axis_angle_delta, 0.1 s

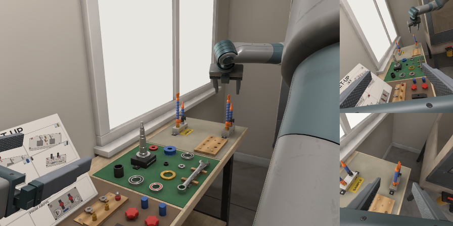R 608 -448 262, 30 -65 -70, -91 -42 0, 80. L 453 396 329, 46 -86 -22, -89 -42 -19, 128. Base. Camera 37 539 525, 65 -69 -31, -73 -68 -1

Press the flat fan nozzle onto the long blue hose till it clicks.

right position: -0.9 1.5 0.7; rotation: 0.77 0.59 -0.23 0.7
left position: 0.0 0.0 0.0; rotation: 0.09 -1.00 -0.04 0.1
base: 0.0 0.0 0.0
